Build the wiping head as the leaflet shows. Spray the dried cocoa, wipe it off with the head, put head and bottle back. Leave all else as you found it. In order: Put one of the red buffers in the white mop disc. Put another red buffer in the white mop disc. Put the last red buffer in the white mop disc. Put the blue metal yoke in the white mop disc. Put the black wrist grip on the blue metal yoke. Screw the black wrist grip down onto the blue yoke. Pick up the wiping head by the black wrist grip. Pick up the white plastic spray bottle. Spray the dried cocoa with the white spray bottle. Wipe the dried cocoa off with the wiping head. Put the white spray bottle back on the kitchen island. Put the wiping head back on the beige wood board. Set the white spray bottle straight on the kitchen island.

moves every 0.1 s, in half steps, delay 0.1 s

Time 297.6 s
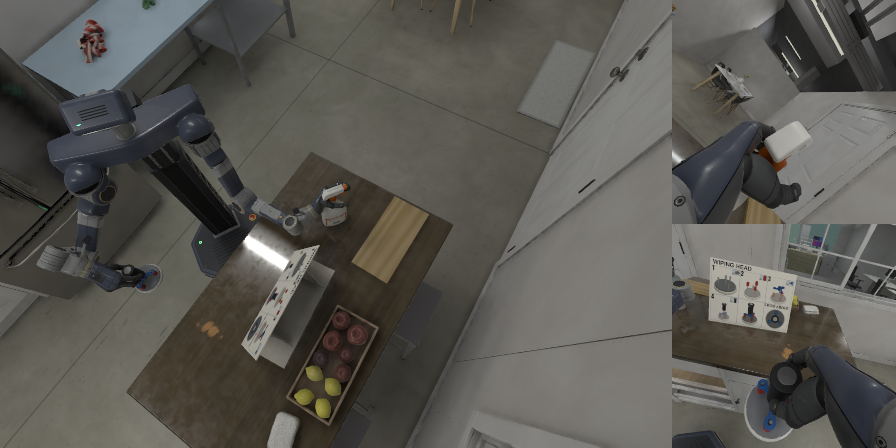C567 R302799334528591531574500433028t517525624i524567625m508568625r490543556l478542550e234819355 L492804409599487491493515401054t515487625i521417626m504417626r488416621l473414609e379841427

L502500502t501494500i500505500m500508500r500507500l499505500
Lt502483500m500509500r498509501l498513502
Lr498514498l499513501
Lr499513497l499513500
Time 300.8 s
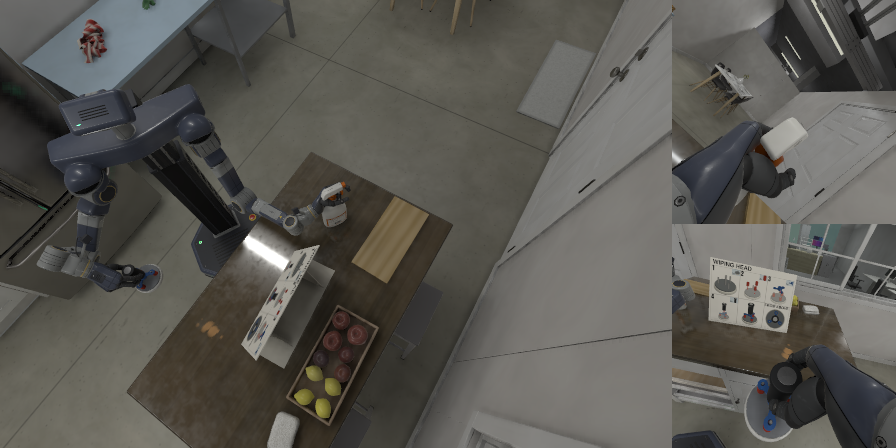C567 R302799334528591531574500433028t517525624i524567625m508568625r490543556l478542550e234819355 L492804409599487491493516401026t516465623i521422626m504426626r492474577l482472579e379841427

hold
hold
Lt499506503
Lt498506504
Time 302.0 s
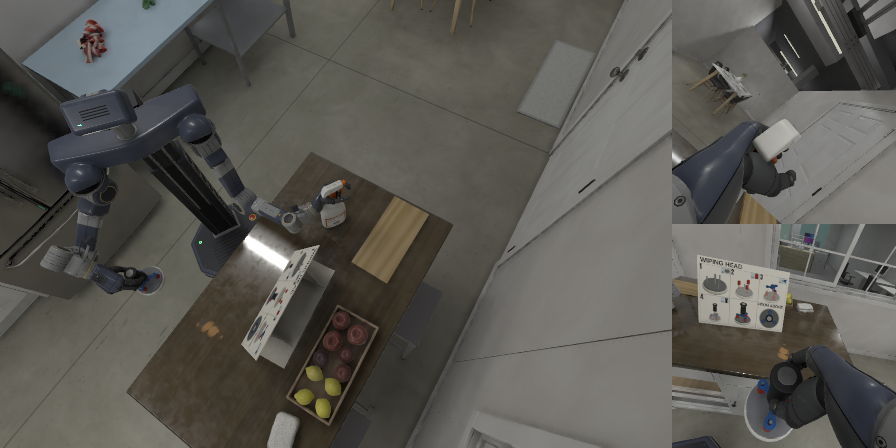C567 R305801331531591529566501425028t517525624i524567625m508568625r490543556l478542550e231818356 L491795408598487488490515402030t515469624i521422626m504426626r492475573l482473576e379840425

R509510475498526500500e490492501 L423460473501538504500t500509498
R512512473498528502500 L415478472501544504500t500503500r499500497
R514512472500528502500 L416484476501546504500t501498500
R514512472500528500500 L418488479502548502500t501495500r499499497
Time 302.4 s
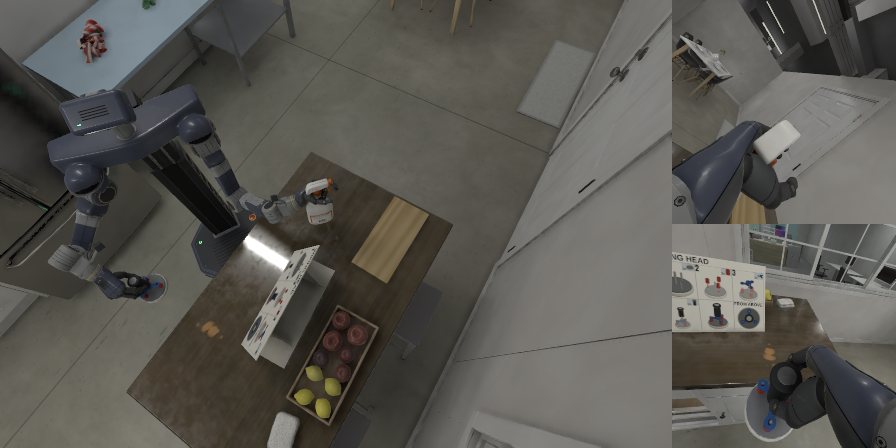C567 R308804324535591521550501413028t517525624i524567625m508568625r490543556l478542550e230817356 L474787401591488459461516409039t514478623i521422626m504426626r491474573l482473576e367847435

R516512472498528500500 L418488479502548502500r499499497
R514512474498528502500 L418492479502548502500t500498500
R514512474498530502500 L420496481502548502500t500501501r499499497
R514512472498528500500 L420498479502548502500
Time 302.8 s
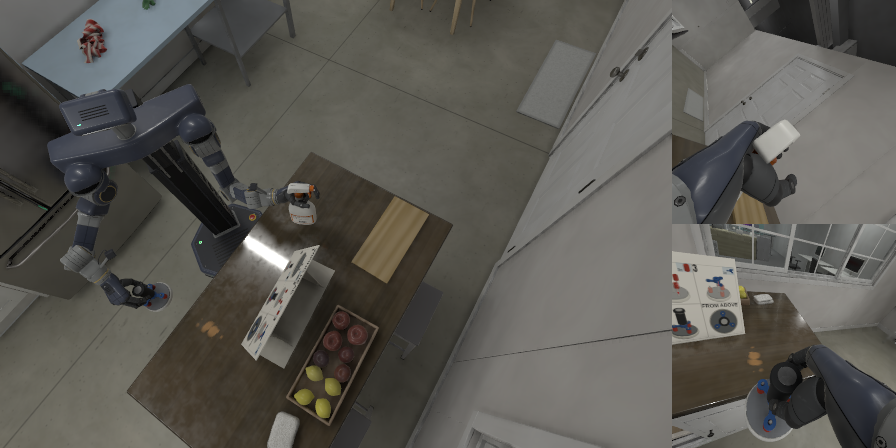C567 R311807317538592513530501405028t517525624i524567625m508568625r490543556l478542550e233817354 L456787394570489429431516430035t514474623i521422626m504426626r491474572l482473576e358851451

R514512474500526500500 L418500477502548502500
R511510475500526500500 L417502472502546502500
R511508477498524502500e514492488 L417502470502544500500
R511508479498522502500e512490487 L420504467502544500500
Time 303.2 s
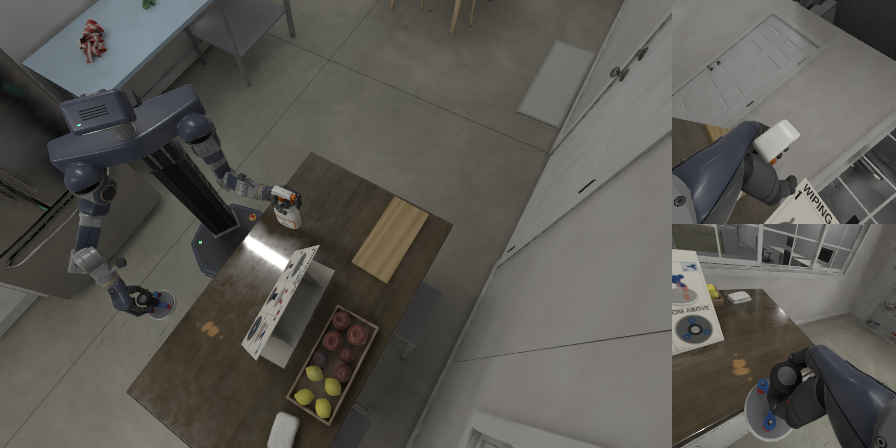C567 R315810310540592505510501400028t517525624i524567625m508568625r490543556l478542550e237816352 L436787387540490409411516458036t514475624i521422626m504426626r491474572l482473576e352851465

R511508481500520500500 L420504465502542500500
R508506483500518500500 L421504461502540500500
R508504485498516500500 L419502457502538500500
R508504487498514500500 L421502455502536500500
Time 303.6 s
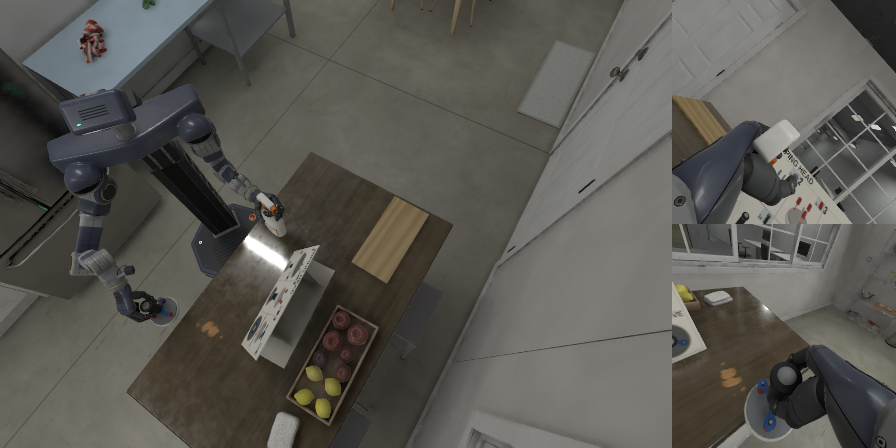C567 R318813305539592498495500400028t517525624i524567625m508568625r490543556l478542550e241816350 L418789377510489401402517488036t514475624i521422626m504426626r491474572l482473576e349849472

R507504491500514500500 L425500455504532501500
R505502493500512502500 L433502457504528501500
R503502492500510502500t504541481i498481493 L441500462502524500500
R503502494500508500500 L454498469502520498500
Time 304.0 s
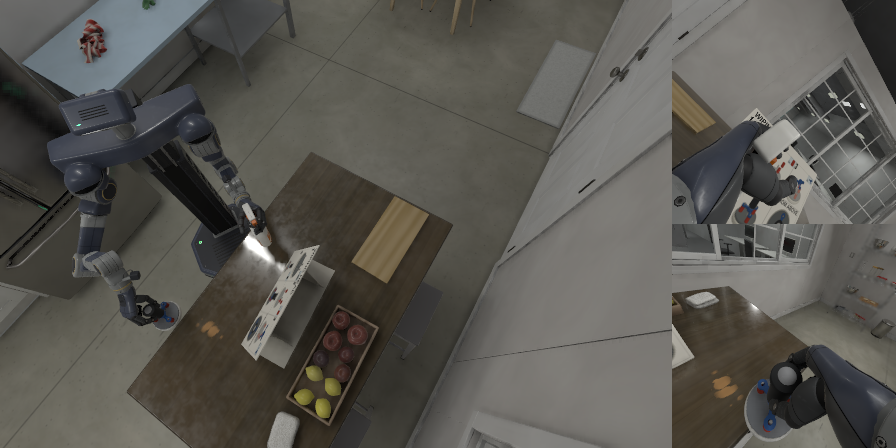C567 R319814302538592494485500401028t517525624i524567625m508568625r490543556l478542550e244815348 L402789367487489401402517511036t514475624i521422626m504426626r491474572l482473576e351849472

R503500496498506500500 L465496479502514498500
Ri496482494m497479491 L479498491
L494498501504502501500
L499496504
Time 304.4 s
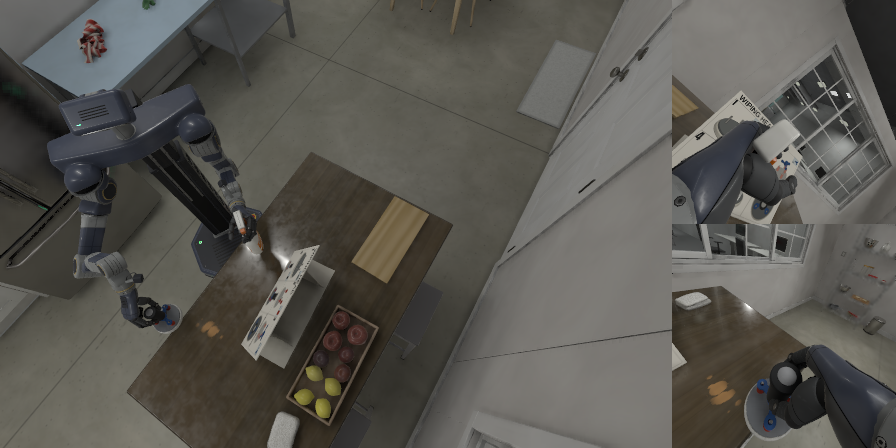C567 R320815301538592492481499402027t517525624i525567625m506568625r490543556l478542550e244815348 L395789363479488403403518519036t514475624i521422626m504426626r491474572l482473576e352850471

hold
Rt504540482i498480493m501481492 L498498502504500499500
hold
L499496504504500499500
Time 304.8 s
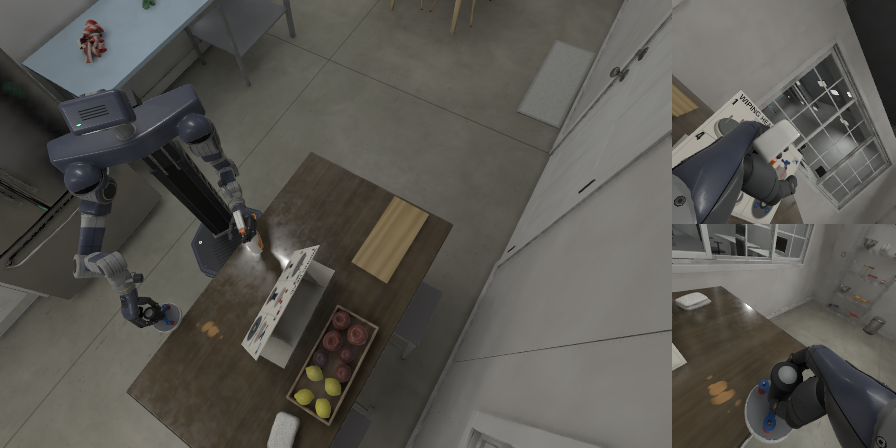C567 R320815301538592492481499402027t517525624i525568625m505568625r490543556l478542550e244815348 L395789363479489403403518519036t514475624i521422626m504426626r491474572l482473576e352850471

Rt503540482m499480491 L499496504
L497496504504500501500
hold
hold
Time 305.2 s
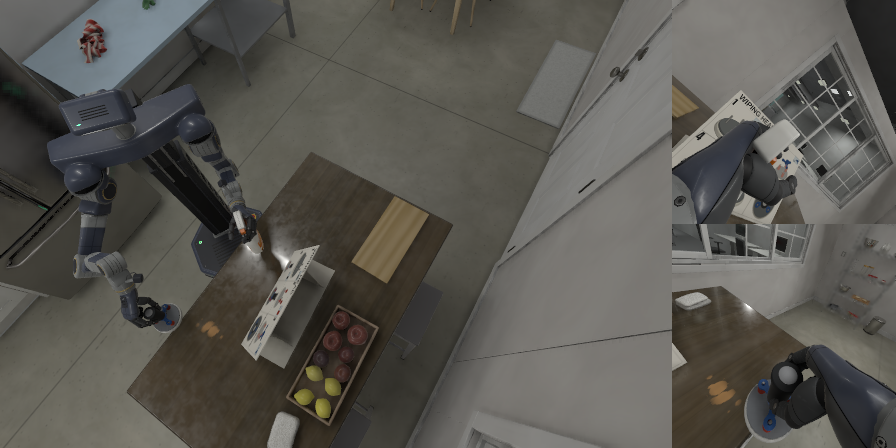C567 R320815301538592492481499402027t516526624i525567625m504568625r490543556l478542550e244815348 L395789363478490403403517520036t514475624i521422626m504426626r491474572l482473576e352850471

hold
hold
R499496504
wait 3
L469508502510504514500
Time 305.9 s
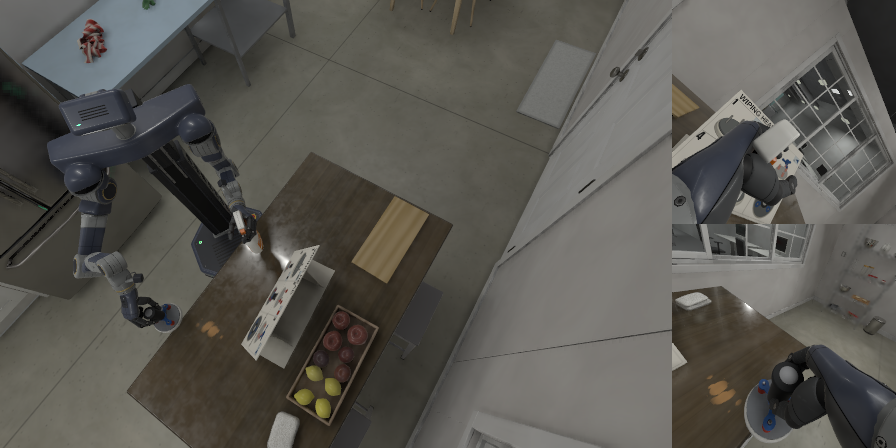C567 R320815301538592492481499402027t516526624i525567625m504568625r490543556l478542550e244815348 L395789363479490403403517520036t514475624i521422626m504426626r491474572l482473576e352850471

L437518501516506528500
L419524505519506541500
R497496504 L415528504522508545500i500501499
L419530505524508548500
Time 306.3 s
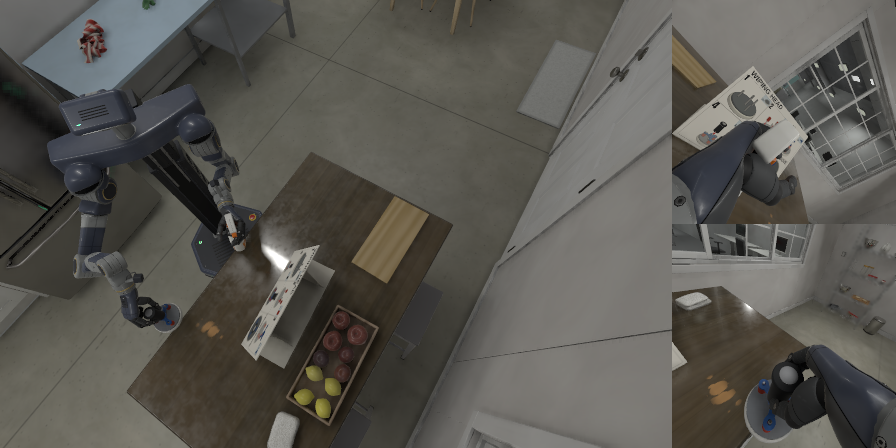C567 R320815301538592492481499402027t516526624i525567625m504568625r490543556l478542550e244815348 L379795363475495403404487525036t514475623i521422626m504426626r491474572l482473576e353849474

L429530504526508548500
L441532504528510548500
L451532503530510548500
L467532502532510547500r499500497l503500498
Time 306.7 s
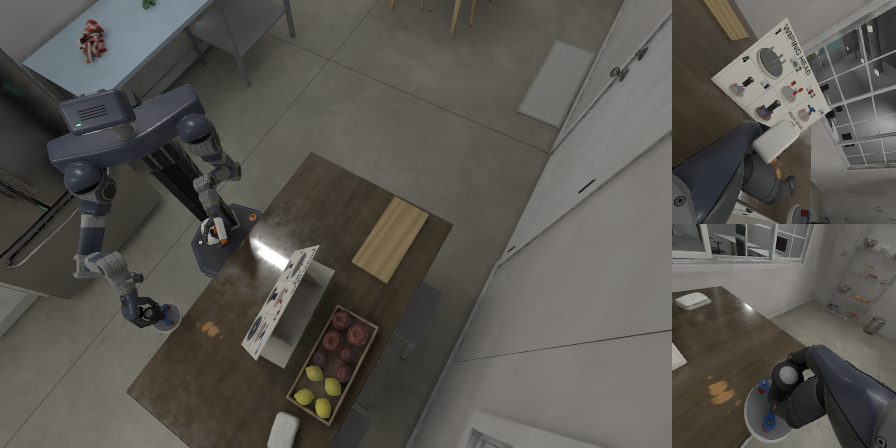C567 R320815301538592492481499402027t516526624i525567625m504568625r490543556l478542550e245815348 L366803363470501405417450525036t513475623i521422625m504426626r491473571l482473576e356851467

L484536498535510541500i500500501
L502544484539508524500
L507548467542508504500l503500498
L482542451535506479500l503500497
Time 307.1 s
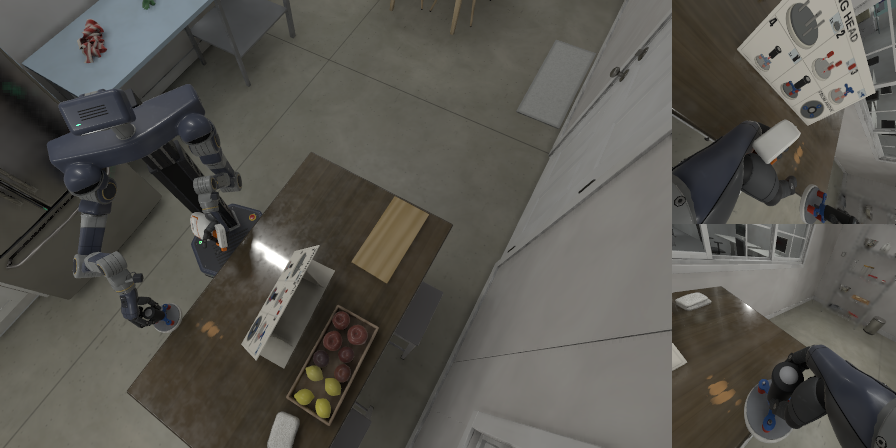C567 R320815301538592492481499402027t516526624i525567625m504568625r490543556l478542550e245815348 L364813359464519409428432514036t513475623i521422626m504426626r491473571l482473575e358851451

L449534445524504461500
Rt502540482i496480492 L424528449516502454500
L411524454512500455500i500501499
L411520459509500461500
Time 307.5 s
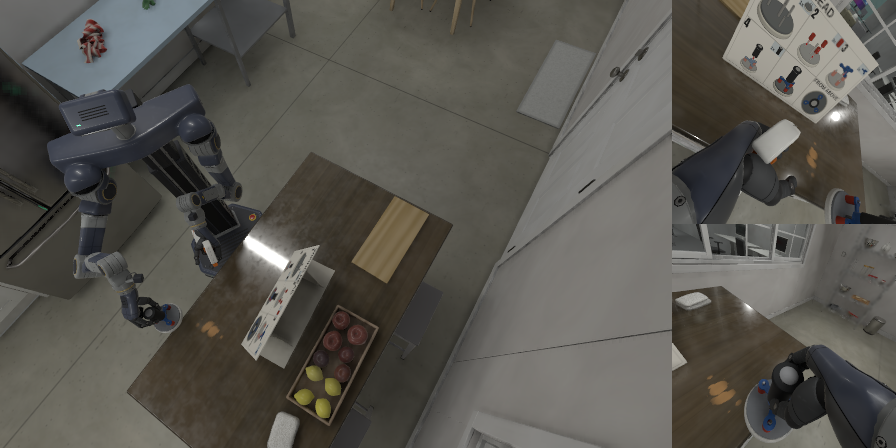C567 R320815301538592492481499402027t515526624i525567625m504568625r490543556l478542550e245815348 L350822347473540412409459510036t513475623i521422626m504426626r491474571l482473575e358849441

L418516465507502467500i501501499l503500497
L431514472508502473500
L442510478507502479500
L456506484506502485500i500501501
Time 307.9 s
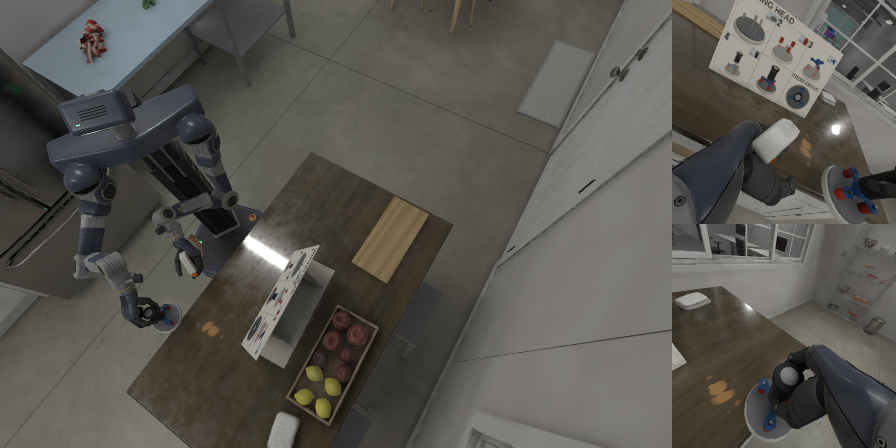C567 R320815301538592492481499402027t515526624i525567625m504568625r490543556l478542550e245815348 L334826339482546413402481510036t513475623i522422625m504426626r491473571l482473574e354847433

L471504492508500489500
L486500498507500495500
hold
L501496504508502503500
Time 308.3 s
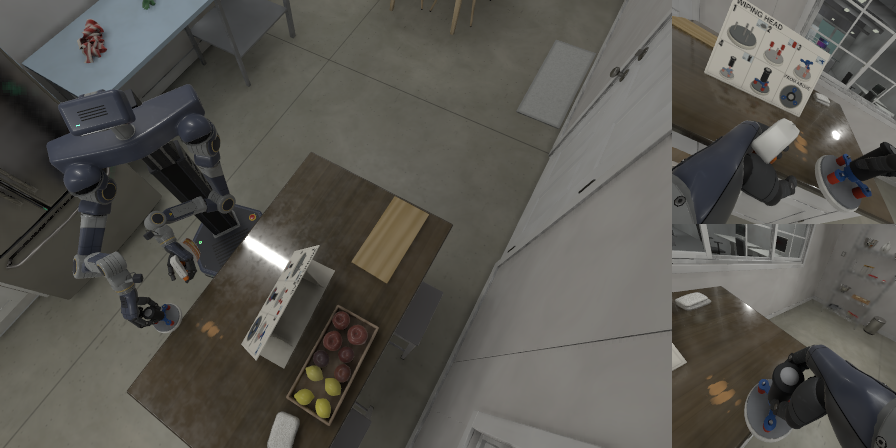C567 R320815301538592492481499402027t515526624i525567625m504568625r490543556l478542550e245815348 L330827337485547413401487510036t513475623i522422626m504426626r491473571l482473574e353846430

hold
L501496506508500501500
hold
hold
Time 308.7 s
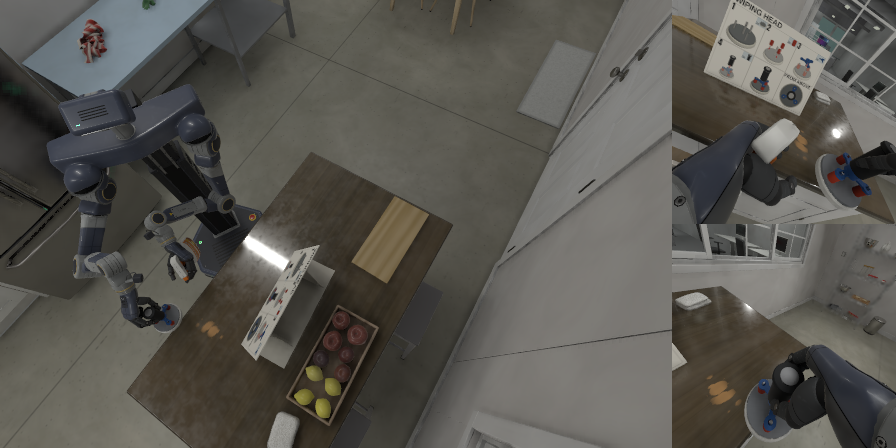C567 R320815301538592492481499402027t515526624i525567625m504568625r490543556l478542550e245815348 L330827337484549414402486510036t513475623i522422626m504426626r491473571l482473574e353845430

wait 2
L503496505
hold
Rt504540482i496479492m502479490
hold
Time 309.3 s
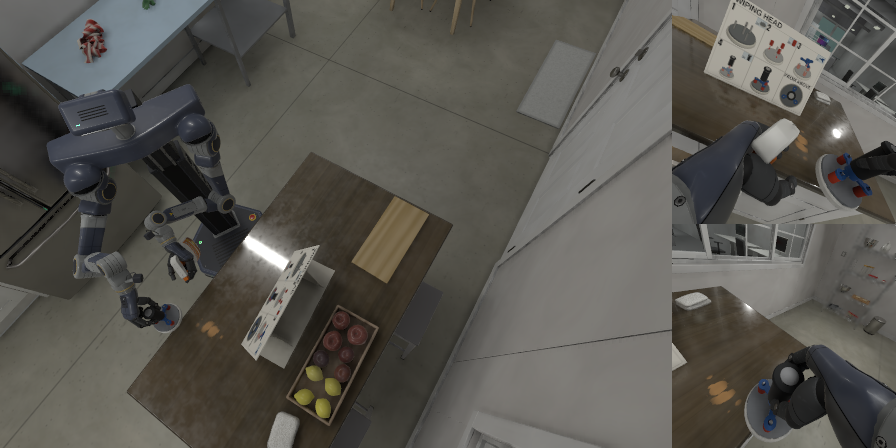C567 R320815301538592492481499402027t515525624i525567625m505568625r490543556l478542550e245815348 L330827337484549414402486510036t513475623i522422626m504426626r491473571l482473574e353846430

hold
hold
hold
hold
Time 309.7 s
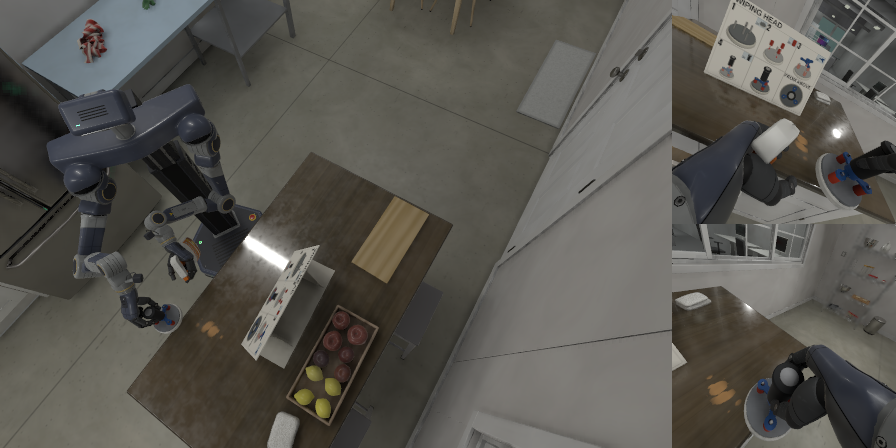C567 R320815301538592492481499402027t515525624i524567625m507568625r490543556l478542550e245815348 L330827337484549414402486510036t513475623i522422626m504426626r491473571l482473574e353846430

Li500508500m500507501
Li500507501m500513496l503500497
Lm500513495
Li500504500m501513494
Lm501512494l503500497
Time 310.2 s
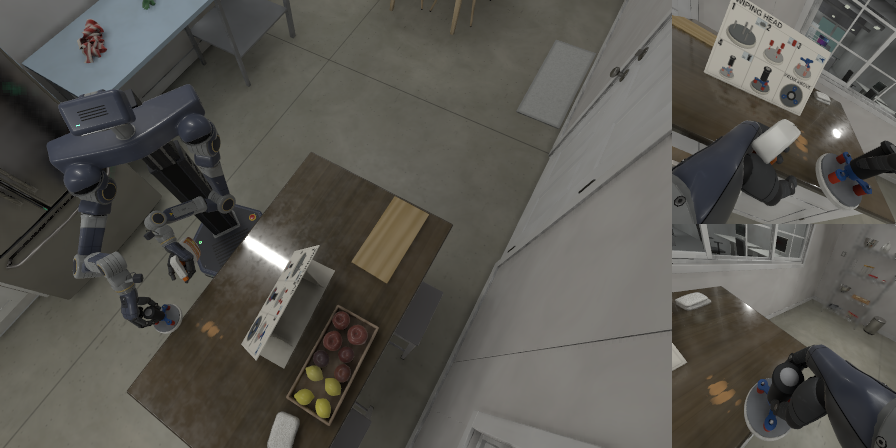C567 R320815301538592492481499402027t515525624i524567625m507568625r490543556l478542550e245815348 L330827337484549414402486510029t513475623i522423627m504439622r491474571l482473574e353846430

Rt506540482m498479491 Lm501512493
Lm500511492
Lm500511492
Lt501500500m500510492r499500499
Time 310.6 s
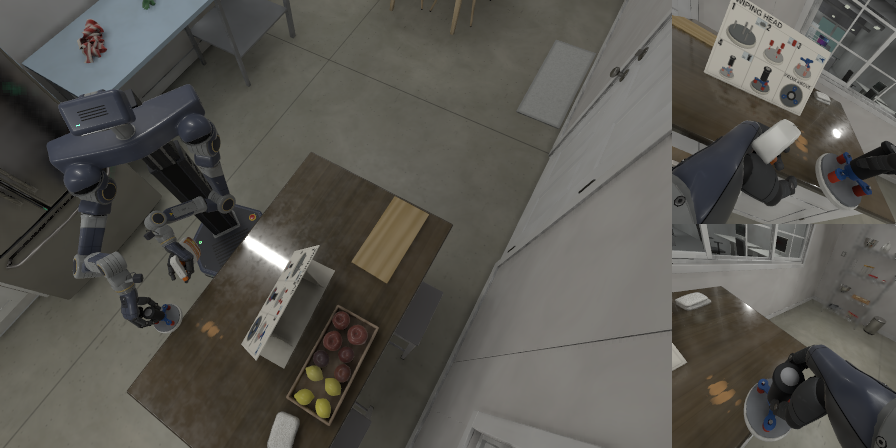C567 R320815301538592492481499402027t516525624i524567625m504568625r490543556l478542550e245815348 L330827337484549414402486510022t513476624i522425626m505451614r491474571l482473574e353846430

hold
hold
Lm500509491
Li500508500
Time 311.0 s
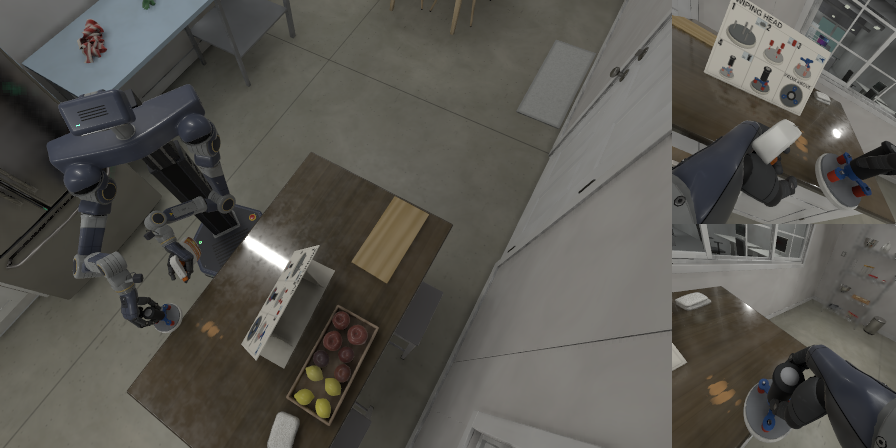C567 R320815301538592492481499402027t516525624i524567625m504568625r490543556l478542550e245815348 L330827337484549414402486510020t514476624i522426626m505456610r491474571l482473574e353846430

Li500507501
Lm500504497l503500496
Li500503500m500502499
hold
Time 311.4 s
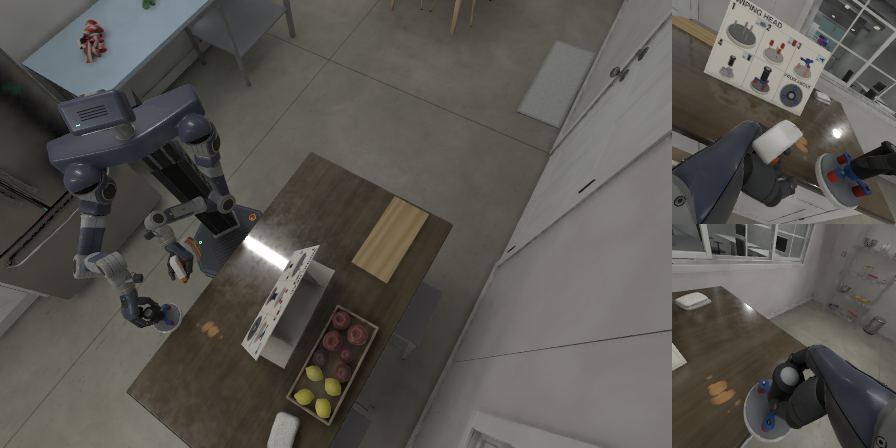C567 R320815301538592492481499402027t516525624i524567625m504568625r490543556l478542550e245815348 L330827337484549414402486510016t513476623i522429628m505461605r491474571l482473573e353846430

hold
Lm500503497
hold
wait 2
Li499510499m500508490
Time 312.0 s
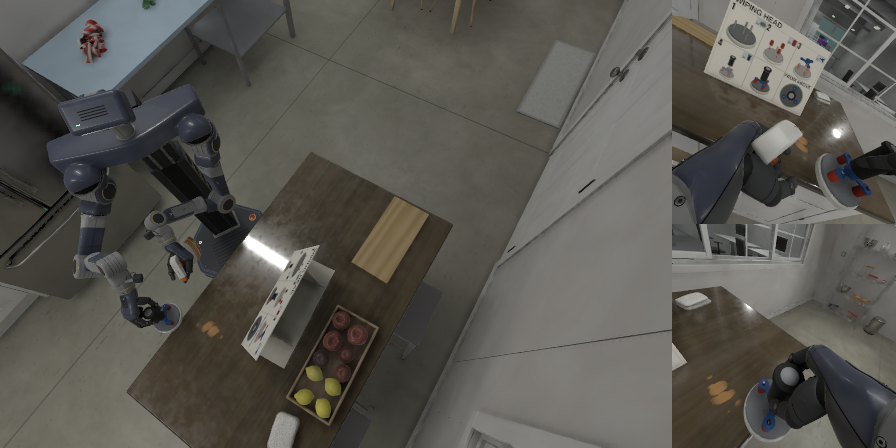C567 R320815301538592492481499402027t516525624i524567625m504568625r490543556l478542550e245815348 L330827337484549414402486510016t513476623i522429627m505460605r491474571l482473573e353846430

Rt503540482 Li499509499
Lm500506492
Li500504500m500503497
Lt502500500m500502499l503500496
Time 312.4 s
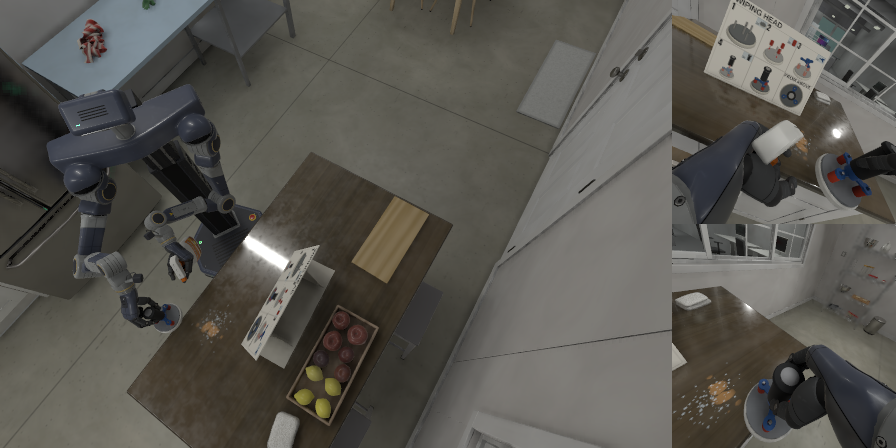C567 R320815301538592492481499402027t515525624i524567625m504568625r490543556l478542550e245815348 L330827337484548414402486510013t513476623i522432627m505465599r491475570l482474573e353846430

hold
Li500506499
hold
hold
Li500497500m500491509
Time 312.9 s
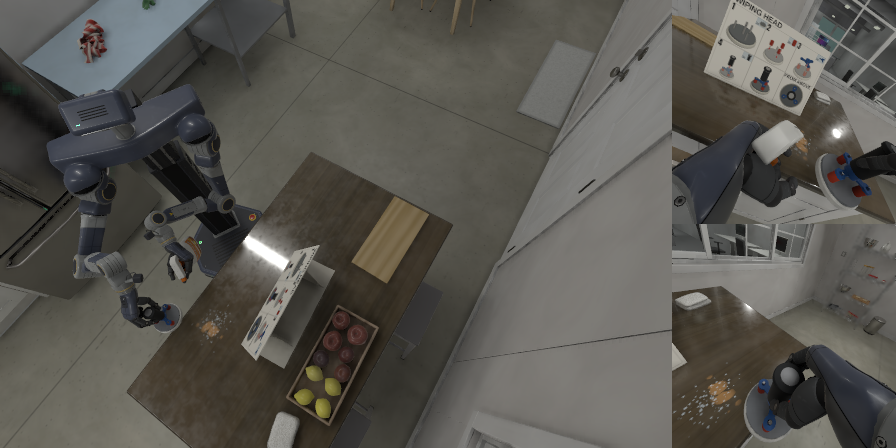C567 R320815301538592492481499402027t515525624i524567625m504568625r490543556l478542550e245815348 L330827337484548414402486510014t514477623i522432627m505464601r491475570l482474573e353846430

Li500495501
Li500495501m500491509
Li499501500m500490508
Li498509499m499489507
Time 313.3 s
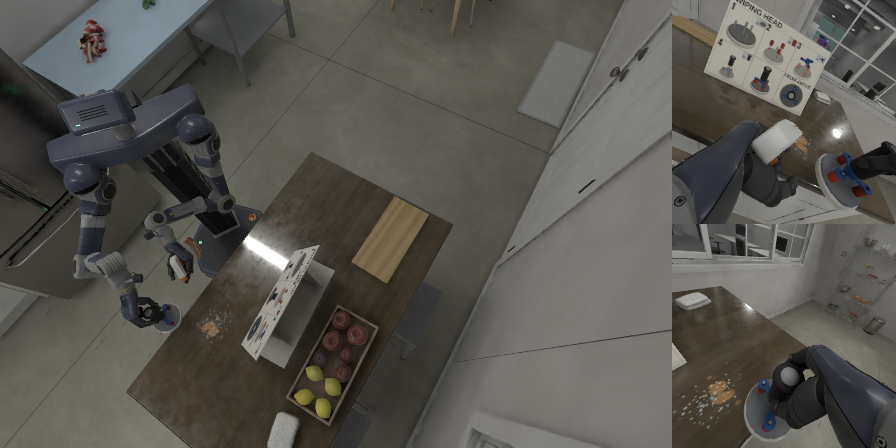C567 R320815301538592492481499402027t515525624i524567625m504568625r490543556l478542550e245815348 L330827337484549414402486510025t514477623i523422628m505451613r491475571l482474573e353846430

Li498512499m498489507
Li499511499m498488506
hold
hold
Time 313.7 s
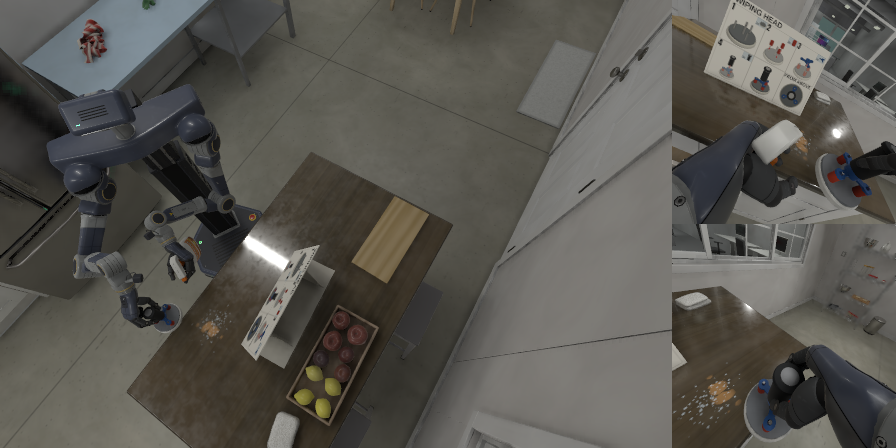C567 R320815301538592492481499402027t515525624i524567625m504568625r490543556l478542550e245815348 L330827337484549414402486510030t514477623i522426628m503437622r491475570l482474573e353846430

Rm501479490
hold
hold
R515500508 L516470502506510497500
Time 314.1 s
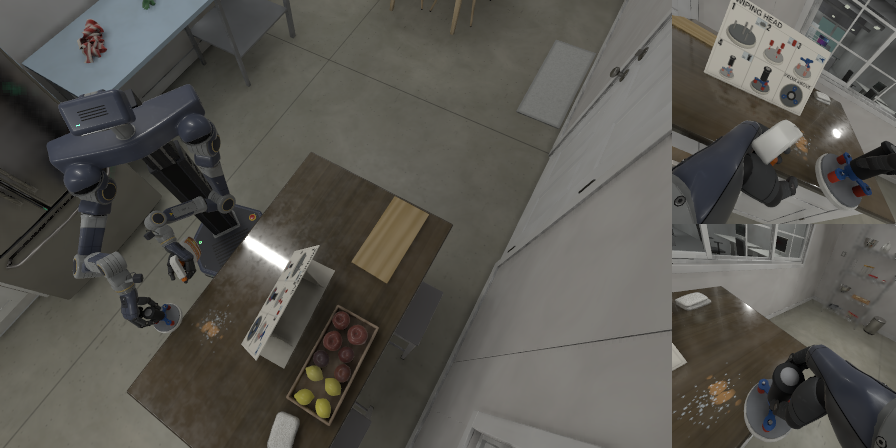C567 R320815301538592492481499402027t515525624i524567625m505568625r490543556l478542550e245815348 L330827337484548414402486510031t514477623i522426628m503436622r491475570l482474573e353846430

R531504512500498500500 L533442498505522493500
R544508516 L551424497503530490500
R550512517500498500500e530496490 L565418495502534488500
R556514520500498500500e532494488 L577420494495536489500
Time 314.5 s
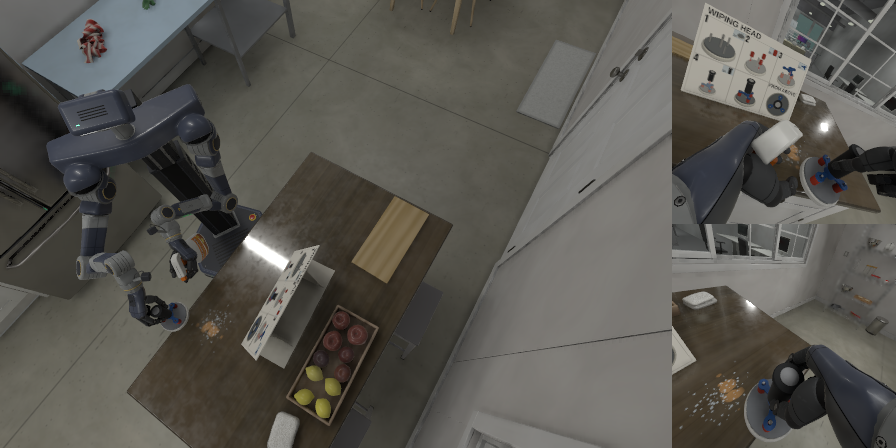C567 R328817303538592493483500401027t515525624i524567625m505568625r490543556l478542550e250815346 L340813335470549418405494531031t514477623i522426628m503436622r491475571l482474573e357845429

R558514520500498500500e538494489 L587432496491534491500
R560514520500496502500 L595446501487530492500
R558512520 L600456508482524496500
R554512519498498500500 L603466516478518499500
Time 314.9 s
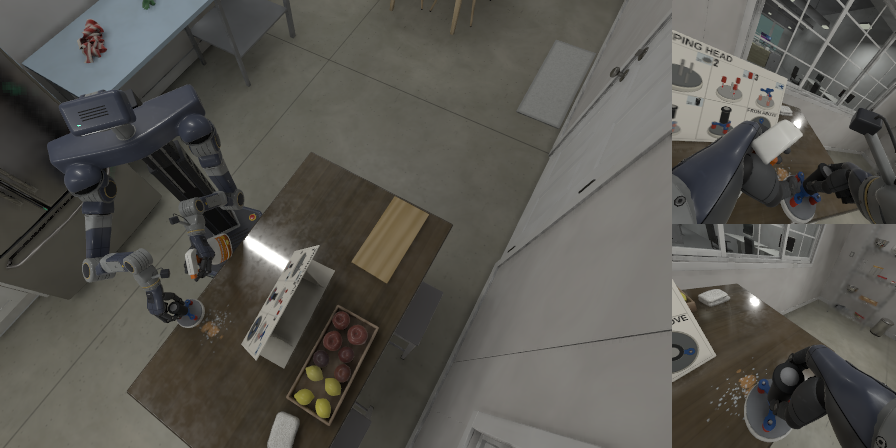C567 R342821307537593494485500401027t515525624i524567625m505568625r490543556l478542550e259814345 L360800335454540421414504552031t514477623i522426628m503436622r491475571l482474573e365847433

R548512517498496500500 L602472522473514502500
R540514516 L599474530471510508500
R533516513 L592472537468506512500
R521520509e512502502 L579472541470502512500
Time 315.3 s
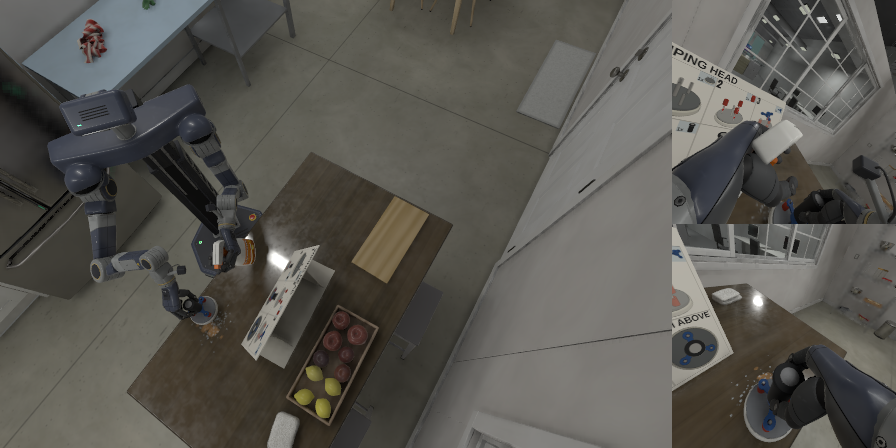C567 R351825310537593494487499401027t515525624i524567625m505568625r490543556l478542550e266814345 L382794340446516417418512556031t514477623i522426628m503436622r491475570l482474573e366849444

R509524505 L565472541472498512500m502499502
R499524504 L551472539476498513500
R497520504 L538474533480498511500
R498514502500498500500 L526478528487498508500
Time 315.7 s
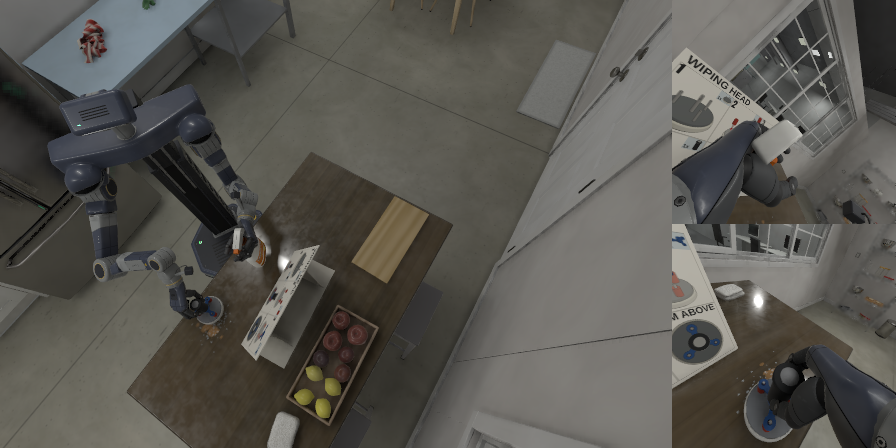C567 R353831310537593494487499401027t515525624i524567625m505568625r490543556l478542550e266817346 L395788349447493416416515552031t514477623i521426628m505434624r491475570l481474573e364850450

R498510502 L517484521491498505500
L507488511
L499494504
L497496504500500498500
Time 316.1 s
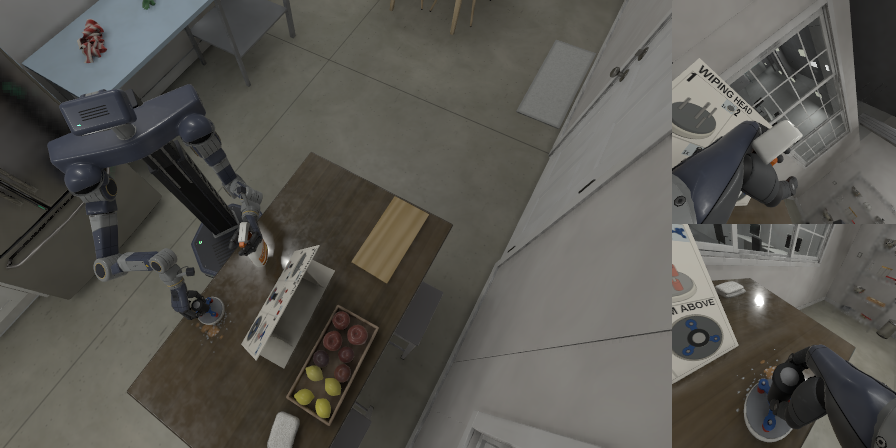C567 R353833310537593495487499401027t515525624i524567625m505568625r490543556l478542550e265818347 L398786351448487416415515550031t514477623i521426628m505434624r491475570l481474573e363851450

hold
hold
hold
L498496502500500498500
R497500504
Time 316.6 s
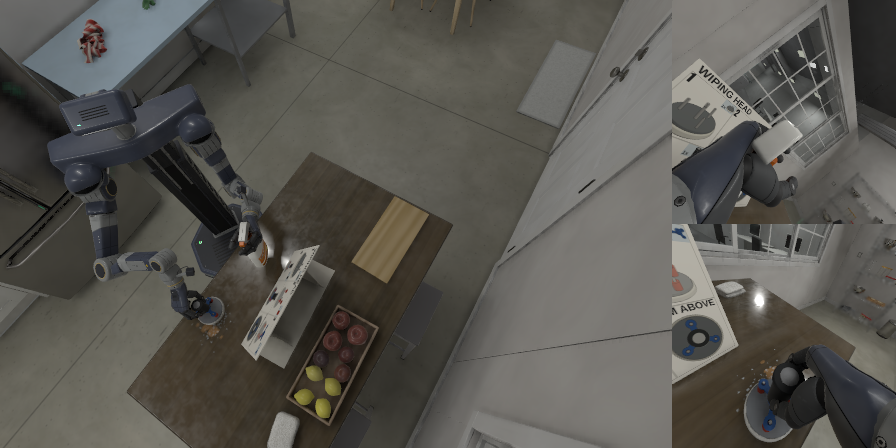C567 R353833310537593495487499401027t515525624i524567625m505568625r490543556l478542550e265817347 L398786351448486416415516550031t514477623i521426628m505434624r491475570l481474573e363851451

R497504504
R498506502
R496506501
R505506497
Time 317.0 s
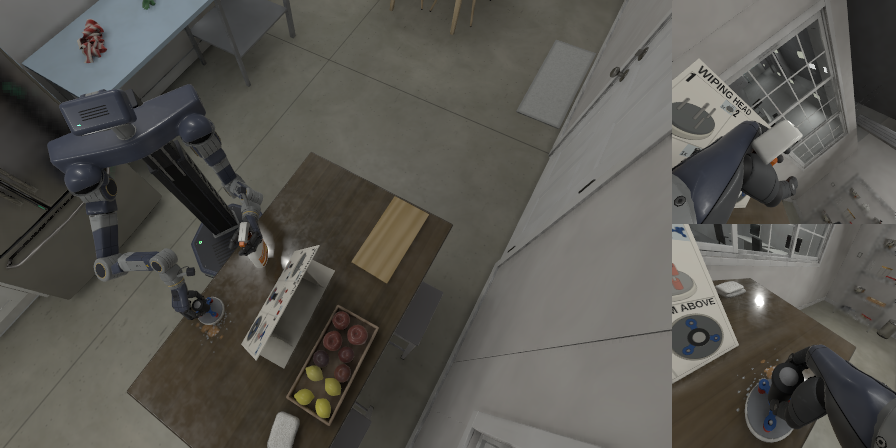C567 R353834310537593494487499401027t515525624i524567625m505567625r490543556l478542550e265818347 L398786351448486416415517550031t514477623i521426628m505434624r491475570l481474573e363851451

R520506487i496478492
R533508478
R539508477
R541510477
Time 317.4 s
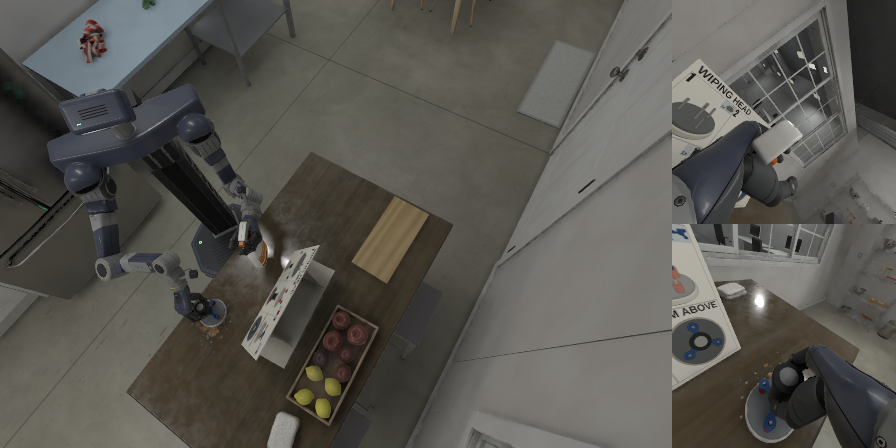C567 R358834307537593494487499401027t515525624i522567624m505567625r490543556l478542550e271816346 L398786351448486416415517550031t514477623i521426628m505434624r491475570l481474573e363851451

R541510477
R538510475500502500500i498479493m501480492
R534510470
R525510465
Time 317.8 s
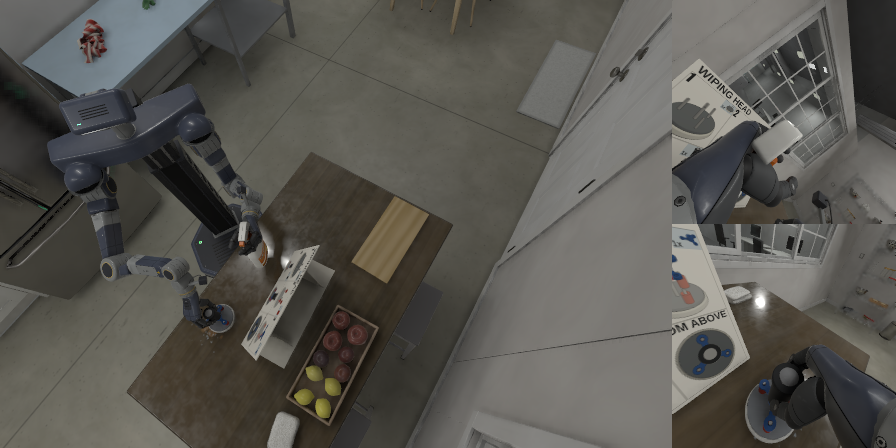C567 R367834301537593494487499401028t515524624i522567625m506567625r490543556l478542550e279812345 L398786351448486416415517550031t514477623i521426628m505434624r491475570l481474573e363851451

R510510459t503541482m500481492
R491510460
R472510472
R457510488
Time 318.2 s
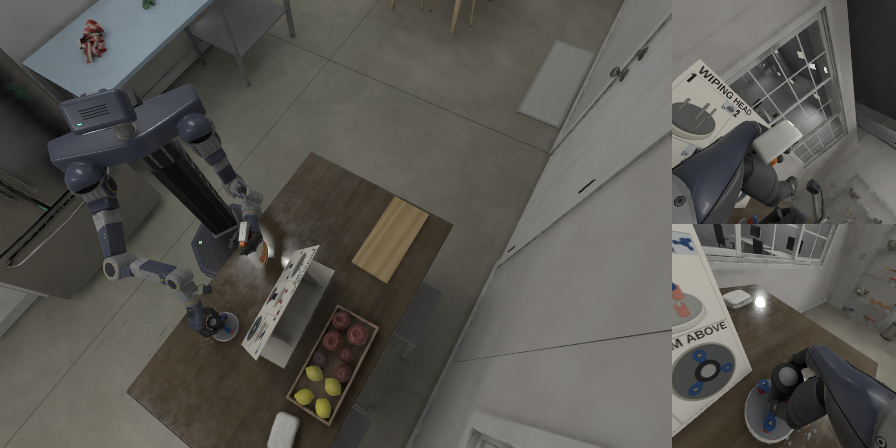C567 R369834293538592494487499401028t516524624i522567625m507567625r490543556l478542550e279810344 L398786351448486416415517550031t514477623i521426628m505434624r491475570l481474573e363851451

R453510508500500502500
R450510523
R452510528
R454510528
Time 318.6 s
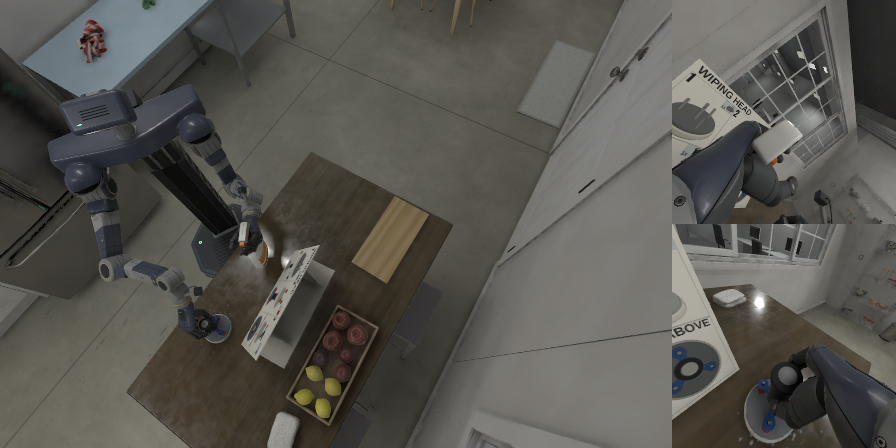C567 R360834295538592493487498401028t517524624i522567625m508567625r490543556l478542550e271815345 L398786351448486416415517550031t514477623i521426628m505434624r491475570l481474573e363851451

R453510530
R453510530
R452510528
R451512518
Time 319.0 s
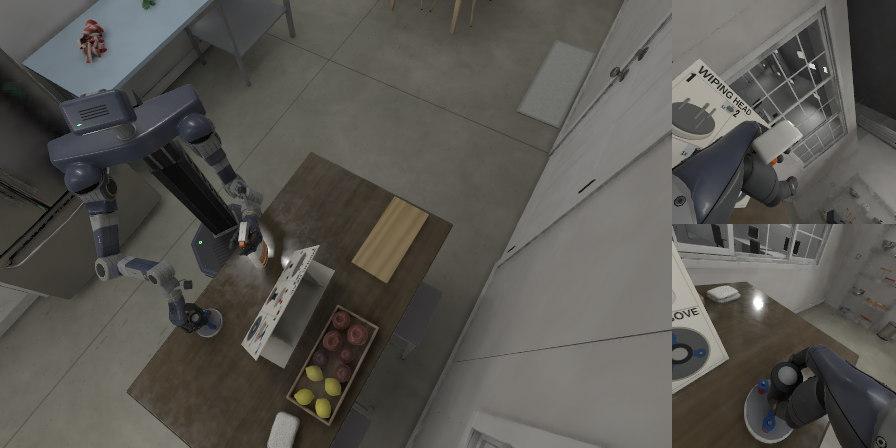C567 R350834300538592493487498401028t517524624i522567625m508567625r490543556l478542550e263820348 L398786351448486416415517550031t514477623i521426628m505434624r491475570l481474573e363851451

R453510504
R459510486t500541482i499479492m498482493
R474510470
R495510461
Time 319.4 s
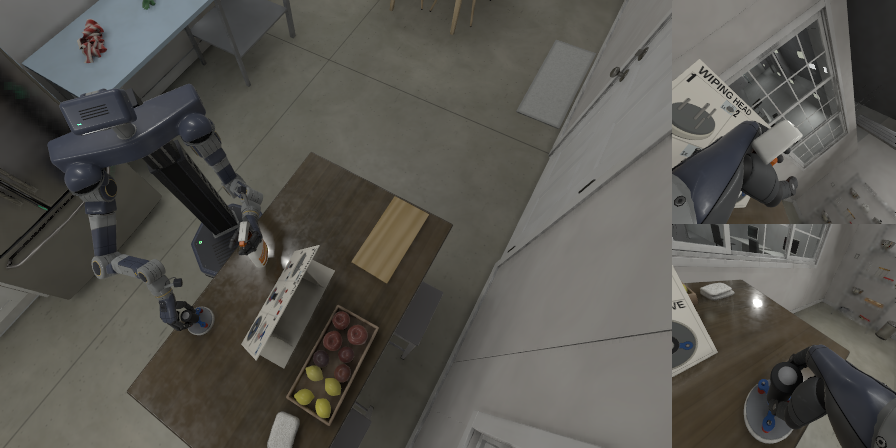C567 R342834299538592493487498401028t517524624i523567625m507567625r490543556l478542550e258821350 L398786351448486416415517550031t514477623i521426628m505434624r491475570l481474573e363851451

R517510464
R533510468
R540510473i497479492m499480492
R543510478
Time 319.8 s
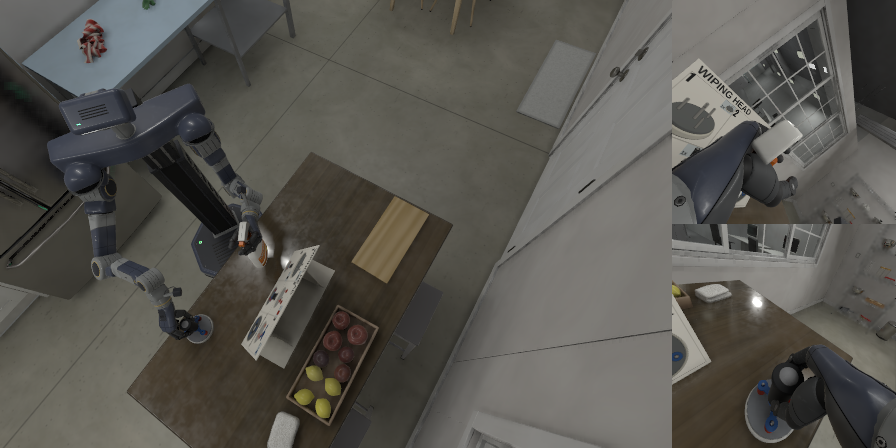C567 R347834291537593494487499401027t513525624i523567625m506568625r490543556l478542550e264817347 L398786351448486416415517550031t514477623i521426628m505434624r491475570l481474573e363851451

R543510478
R541510477
R541510477
R541510479t506540482m500479490
